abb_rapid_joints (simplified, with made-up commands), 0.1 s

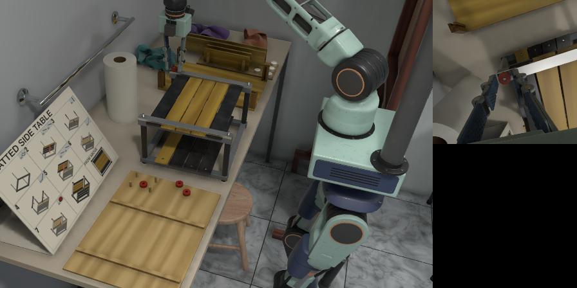R joints 24 59 -5 58 5 63 64, 613 -294 207, 0 0 -100, -100 5 0, 31. Torso joints 445. Camera 135 1094 1049, 17 -76 -63, -96 -27 7
MoveAbsJ [24.4,58.9,-5.0,58.3,4.9,62.9,63.8], v10, fine, tool0;
g_MoveTo 31.1;
Set_torso [444.7];

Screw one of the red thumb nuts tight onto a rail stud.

MoveAbsJ [26.8,58.9,0.0,58.2,0.1,62.9,40.2], v200, fine, tool0;
